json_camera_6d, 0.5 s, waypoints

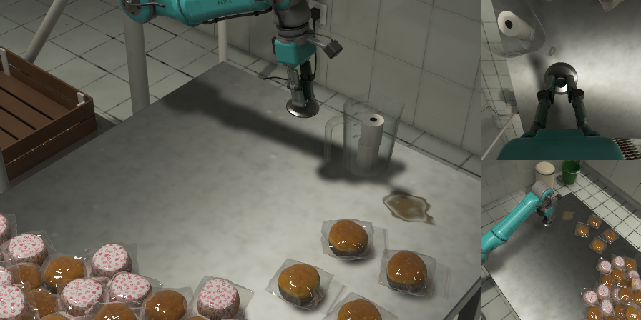R 126 -129 1602, 17 84 52, -63 50 -60, 19. Camera 1093, 0 -78 -63
{"arm": {"position": [0.126, -0.129, 1.602], "rotation": [0.759, 0.228, -0.610, -0.629, 0.499, -0.596], "gripper": 0.019}}

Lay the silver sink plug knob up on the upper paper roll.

{"arm": {"position": [0.237, -0.140, 1.599], "rotation": [0.804, 0.149, -0.576, -0.556, 0.530, -0.640], "gripper": 0.009}}
